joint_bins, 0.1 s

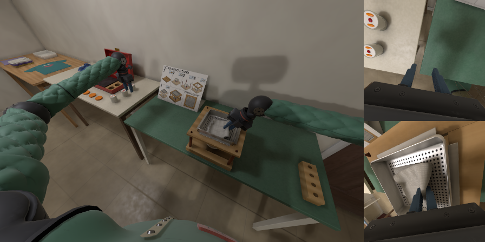R joints 75 61 -86 129 79 -62 88, 621 -169 177, 16 40 -90, -32 -84 -43, 10. L joints 67 55 -60 80 75 -98 0, 875 517 206, 0 0 -100, -36 -93 0, 41. Torso joints 682. Base. Camera 143 13 683, 69 10 -71, 15 -99 0

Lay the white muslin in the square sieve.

127 128 128 128 127 129 128 13 128 128 128 128 128 128 128 94 128 128 128 128
